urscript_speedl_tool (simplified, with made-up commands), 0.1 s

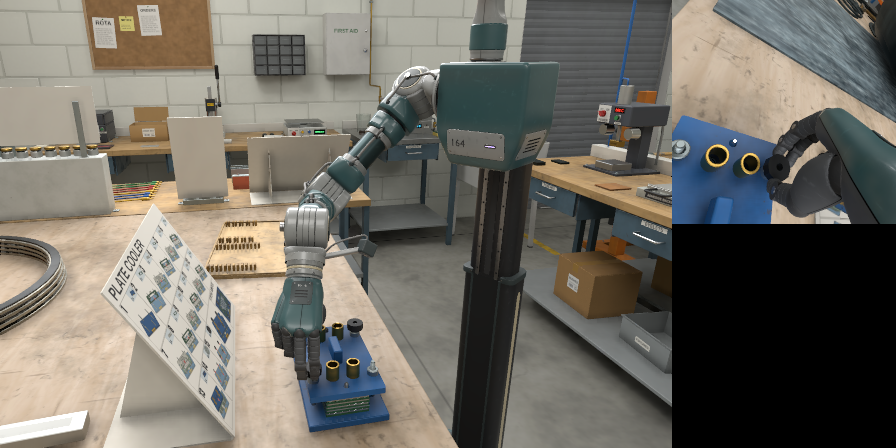R -42 457 650, 0 100 0, -8 0 -100, 20, tips 15 31 124, 24 67 125, 6 65 125, -10 40 58, -21 40 53. Base. Camera 545, 0 32 95, 100 0 0

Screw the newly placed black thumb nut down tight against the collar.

speedl(in_tool([0.002, -0.006, -0.001, 0.00, 0.02, 1.72]), a=5)
rq_move(240)
set_thumb([-0.010, -0.061, 0.031])
set_index([0.002, 0.047, 0.019])
set_middle([0.003, 0.045, 0.022])
set_ring([0.000, 0.000, 0.000])
set_little([0.000, 0.000, 0.000])
set_base([0.000, 0.000, 0.00])
